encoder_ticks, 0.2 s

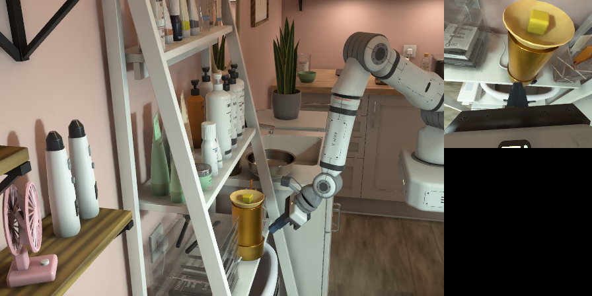R joints -42 54 115 -123 36 -27, 547 291 107, 68 -5 -73, 10 -98 16, 0. Torso joints 589. Camera 365 1545 813, 24 -91 -33, -97 -25 -2
1570,2657,3362,646,2459,1740,0,589

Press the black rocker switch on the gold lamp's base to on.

1629,2674,3407,510,2468,1853,0,589
